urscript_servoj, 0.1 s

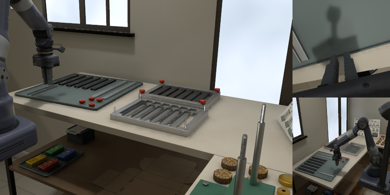R joints -19 28 100 -1 52 16, 428 126 85, 0 -1 -100, 7 -100 1, 13. Torso joints 511. Base. Camera -505 -889 445, 83 46 -31, 49 -87 1
servoj([-0.3348, 0.4909, 1.7522, -0.0151, 0.9049, 0.2762])
rq_move(225)
set_torso([0.511])
set_base([0.000, 0.000, 0.0000])

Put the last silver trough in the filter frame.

servoj([-0.4574, 0.5368, 1.6799, -0.0058, 0.9313, 0.3928])
